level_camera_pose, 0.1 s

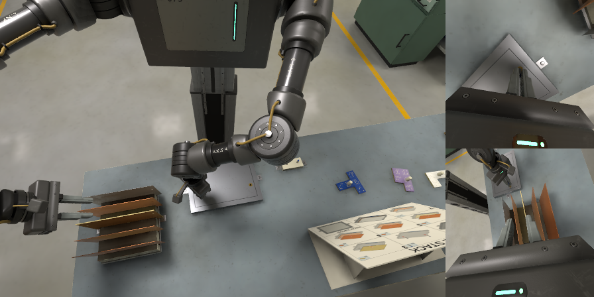R -345 614 186, 59 78 21, 18 13 -97, 26. L -92 849 317, 0 100 0, -71 1 70, 5. Base. Camera 1717, 0 86 51, 100 0 0
R414654296559578521518513403026 L477712329500600500429501570005 B500500500

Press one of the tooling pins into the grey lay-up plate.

L477714330500600500429500570000
